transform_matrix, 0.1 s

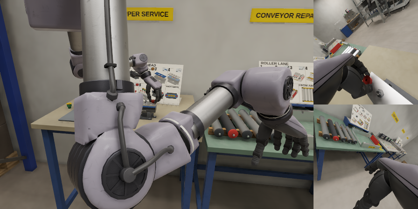R 401 -340 167, 0 0 -100, 100 0 0, 96, tips 15 -12 123, 26 105 124, 5 106 125, -16 106 122, -40 102 103. L 434 347 105, 1 1 -100, -51 86 0, 19, tips 15 -29 124, 22 -63 126, 5 -62 125, -12 -42 56, -28 -40 51. Base. Camera -66 -555 444, 47 82 -33, 87 -49 2
right matrix: -0.005 1.000 0.003 0.401 1.000 0.005 0.002 -0.340 0.002 0.003 -1.000 0.167; gripper: 0.096; thumb: 0.015 -0.012 0.123; index: 0.026 0.105 0.124; middle: 0.005 0.106 0.125; ring: -0.016 0.106 0.122; little: -0.040 0.102 0.103
left matrix: -0.858 -0.514 0.010 0.434 -0.514 0.858 0.007 0.347 -0.012 0.000 -1.000 0.105; gripper: 0.019; thumb: 0.015 -0.029 0.124; index: 0.022 -0.063 0.126; middle: 0.005 -0.062 0.125; ring: -0.012 -0.042 0.056; little: -0.028 -0.040 0.051
base: 0.000 0.000 0.000

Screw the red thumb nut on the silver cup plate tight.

right matrix: -0.005 1.000 0.002 0.400 1.000 0.005 0.003 -0.340 0.003 0.002 -1.000 0.167
left matrix: -0.998 -0.056 0.000 0.433 -0.056 0.998 0.000 0.348 0.000 0.000 -1.000 0.105; gripper: 0.004; thumb: 0.017 -0.043 0.120; index: 0.021 -0.052 0.122; middle: 0.005 -0.056 0.122; ring: -0.012 -0.042 0.057; little: -0.027 -0.040 0.051
